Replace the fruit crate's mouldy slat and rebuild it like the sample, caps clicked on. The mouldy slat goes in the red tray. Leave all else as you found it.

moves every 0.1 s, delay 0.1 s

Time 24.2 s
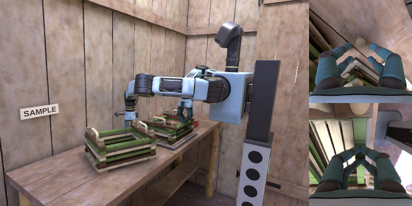C511 R548577534500600500582500443000t519493631i519505632m481507631r481495632e585506599 L467595528500600500482500598039t518528630i519472631m481473631r481526631e491518458

L502435499
Rt500503499m500495498 L504437498
Rr500505498 L511443496
Ri500495498 L519449493e504476490
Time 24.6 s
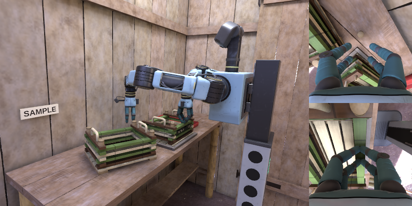C511 R548577534500600500582500443000t519493631i519505631m481507631r481495631e585506599 L467574527500600500482500598039t518528630i519472631m481473631r481527631e492510455

L528460489
L537471486
Rt500503499m500495498 L546483483
L553491480
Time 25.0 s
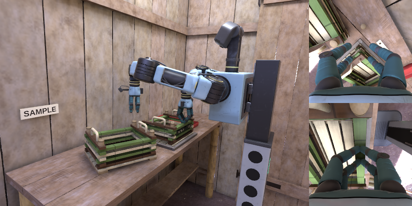C511 R548577534500600500582500443000t519493631i519505631m481507631r481494631e585507599 L474560525499600500482500598039t518528630i519472631m481473631r481527631e493503450

L558497478
Rt500502499i500496498m500496498r500504498 L562500476
L564502475e503495480
L565503475e504493483
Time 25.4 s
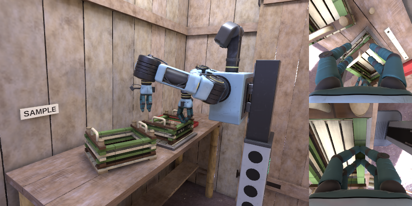C511 R548577534500600500582500443000t519493631i519505631m481507631r481494631e585507599 L495558517499600500482500598039t518528630i519472631m481473631r481527631e494500440

L565503475
L565504476
Rm500496498 L562507476
R500500500 L559511478
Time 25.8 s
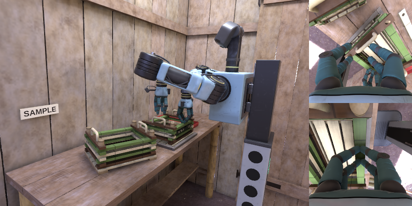C511 R548577534500600500582500443000t519492631i519505631m481507631r481494631e585507599 L513558510499600500482499598039t518528630i519472631m481473631r481527631e495498436

R500502499r500504498 L549519481
R500505499500499501500 L537525486
R500507499 L522529491
R501508500t500506497i500491495m500491495r500509495 L511528496e497507507
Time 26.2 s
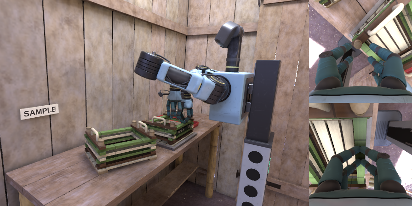C511 R548578533500600500582500443000t519492631i519505631m481507631r481495631e584507599 L529563504499600500482500598039t518528630i519472631m481473631r481527631e495498437

R500510500500500500500t500515492i500477486m500477486r500523486 L505524498
R501511500t500524485i500466474m500465474r500534474 L502520499
Rt500524484i500465472m500464472r500535472 L501513500
R501510500t500524485i500465473m500465473
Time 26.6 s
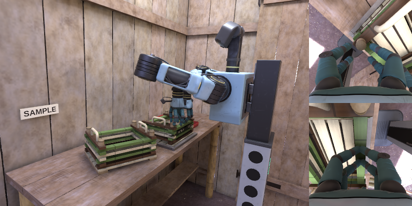C511 R548578533499600500582501443000t519494630i519504630m481506630r481496630e584507599 L532572503500600500482500598039t518528630i519472631m481473631r481527631e494501440

Rr500535473
hold
Rm500464473 L500500500
Rt500524485i500465473r500536473
L500500501i500502500m500502500r500498500
L499500502t500493499i500512498m500512498r500489498
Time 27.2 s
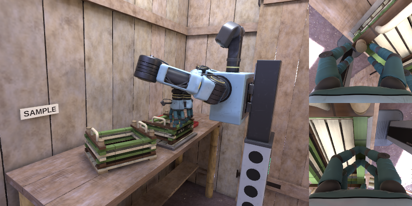C511 R548578533499600500582501443000t519494629i519504629m481505629r481496630e584507599 L532574503500600500482500598039t518528630i519472631m481473631r481527631e493501440

Lt500496500i500505500m500505500r500496500
Lt500497501i500504501m500504501r500496501
Lt500497501i500503501m500503501r500497501
Li500504500m500504500
Lt500495500i500505500m500505500r500495500
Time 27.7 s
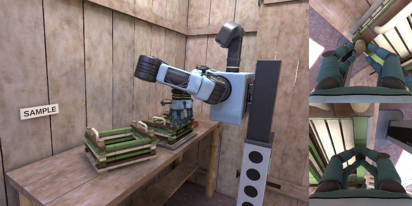C511 R548578533499600500582501443000t519495629i519504629m481506630r481496630e585507599 L532574504500600500482500598027t518523631i519479631m481480631r481520631e493502440

Lt500495500i500501500m500505500r500495500
Lt500495500m500505500r500495500
Lt500501500m500505500r500495500
Lt500501500m500505500r500495500
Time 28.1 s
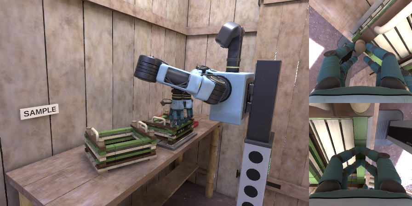C511 R548578533499600500582501443000t519495629i519504629m481506630r481496630e585507599 L532574504500600500482500598021t518518631i519480632m481486631r481515631e493502440

Lm500505500r500495500
Lm500505500r500495500
Lm500505500r500495500
Lm500504500r500495500
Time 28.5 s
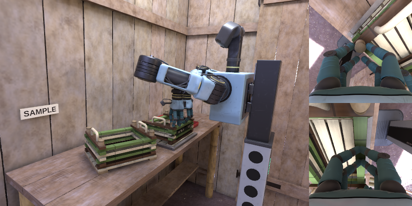C511 R548578533499600500582501443000t519495629i519504629m481506630r481496630e585507599 L532574504500600500482500598023t518519631i519480632m481491631r481509631e493502440

Lt500491497i500514495m500511494r500489494
Lt500482493i500527488m500523486r500478486
Lt500477489i500535481m500531478r500470478
L500499500i500534481
L500498500
L500496500i500534481
L500495500
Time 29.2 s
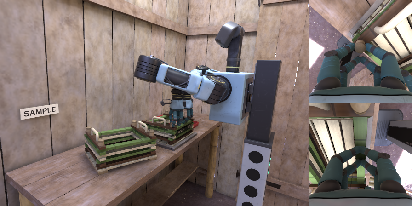C511 R548578533499600500582501443000t519495629i519504629m481506630r481496630e585507599 L531574504500600500482500598017t518516630i519483631m481495630r481505630e493502440

L500495500t500480491i500532483m500528481r500473482
L500497500t500487495i500524489m500520488r500481489
L500497500t500491497i500517493m500514492r500487493
L500497500
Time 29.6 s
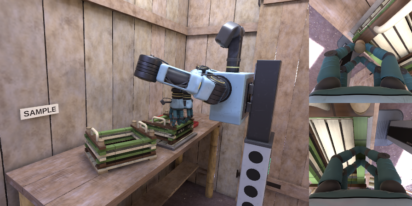C511 R548578533499600500582501443000t519495629i519504629m481506630r481496630e585507599 L531572504500600500482500598017t518516630i519482631m481495630r481505630e494501440

L500497500m500514493
hold
hold
hold
